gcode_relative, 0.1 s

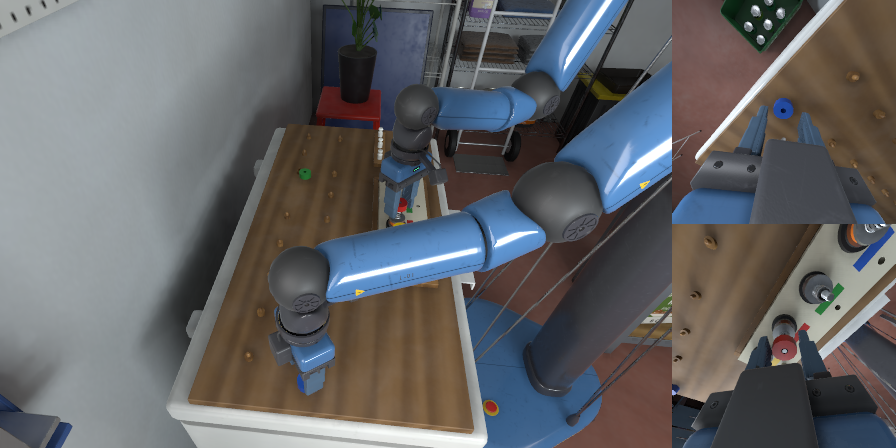R 455 42 115, 0 0 -100, -70 -71 0, 41. L 601 401 69, 0 1 -100, 56 -83 0, 45. Base. Camera 541 684 654, 5 -72 -69, -100 -10 2

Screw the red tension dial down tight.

T1 G91 G1 X0.4 Y0.1 Z-0.3 A0.0 B0.0 C0.0 S20.7
